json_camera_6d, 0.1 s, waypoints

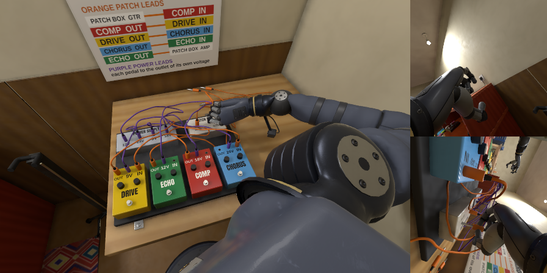R 26 -84 626, -59 -27 76, -77 49 -42, 2, tips 17 34 106, 19 56 108, 6 45 62, -10 44 56, -22 42 51. L -537 156 273, -62 -16 77, 36 81 47, 33, tips 15 -13 110, 15 -80 110, 7 -43 74, -10 -40 66, -21 -39 60. Base. Head -46 52. Camera 540, 0 -62 -79
{"right": {"position": [0.026, -0.084, 0.626], "rotation": [0.260, 0.832, 0.490, -0.766, 0.487, -0.420], "gripper": 0.002, "thumb": [0.017, 0.034, 0.106], "index": [0.019, 0.056, 0.108], "middle": [0.006, 0.045, 0.062], "ring": [-0.010, 0.044, 0.056], "little": [-0.022, 0.042, 0.051]}, "left": {"position": [-0.537, 0.156, 0.273], "rotation": [0.695, -0.566, 0.444, 0.361, 0.808, 0.466], "gripper": 0.033, "thumb": [0.015, -0.013, 0.110], "index": [0.015, -0.080, 0.110], "middle": [0.007, -0.043, 0.074], "ring": [-0.010, -0.040, 0.066], "little": [-0.021, -0.039, 0.060]}, "base": [0.000, 0.000, 0.000], "head": [-0.804, 0.906]}

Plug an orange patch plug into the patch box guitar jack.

{"right": {"position": [0.027, -0.084, 0.626], "rotation": [0.264, 0.835, 0.483, -0.766, 0.486, -0.421], "gripper": 0.000, "thumb": [0.021, 0.055, 0.093], "index": [0.023, 0.037, 0.095], "middle": [0.006, 0.045, 0.062], "ring": [-0.011, 0.043, 0.056], "little": [-0.022, 0.042, 0.051]}, "left": {"position": [-0.537, 0.155, 0.274], "rotation": [0.696, -0.567, 0.441, 0.361, 0.807, 0.467], "gripper": 0.034, "thumb": [0.014, -0.014, 0.110], "index": [0.015, -0.081, 0.110], "middle": [0.007, -0.043, 0.074], "ring": [-0.010, -0.040, 0.066], "little": [-0.021, -0.039, 0.060]}, "base": [0.000, 0.000, 0.000], "head": [-0.816, 0.906]}
